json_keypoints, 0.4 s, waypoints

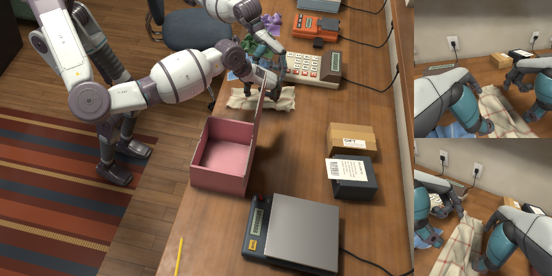R 755 -12 819, -5 24 -97, 98 18 0, 53, tips 21 8 153, 21 107 155, 9 55 93. L 741 92 826, 9 -49 -87, -98 -20 1, 53, tips 21 -8 153, 21 -108 154, 9 -54 93. Base. Camera 1004 -1024 1743, -28 60 -75, 91 42 0
{"right": {"points": [761.1, -41.0, 935.1, 719.6, -18.7, 818.9, 791.0, -5.4, 818.7], "thumb": [21.3, 7.9, 153.5], "index": [21.5, 107.5, 155.0], "middle": [8.7, 54.5, 92.7]}, "left": {"points": [729.8, 150.4, 930.4, 705.1, 84.8, 826.4, 776.8, 99.2, 826.0], "thumb": [21.1, -7.7, 153.3], "index": [21.1, -108.2, 154.5], "middle": [8.9, -54.3, 93.0]}, "base": [0.0, 0.0, 0.000]}

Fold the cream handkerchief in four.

{"right": {"points": [752.1, -29.3, 887.1, 709.6, -10.7, 770.6, 779.6, 10.6, 771.4], "thumb": [21.3, 8.0, 153.4], "index": [21.5, 107.7, 155.0], "middle": [8.7, 54.5, 92.8]}, "left": {"points": [722.3, 136.7, 877.8, 702.5, 70.2, 773.3, 773.1, 89.0, 773.5], "thumb": [21.0, -7.5, 153.3], "index": [21.1, -108.4, 154.5], "middle": [8.9, -54.3, 93.1]}, "base": [0.0, -0.1, 0.000]}
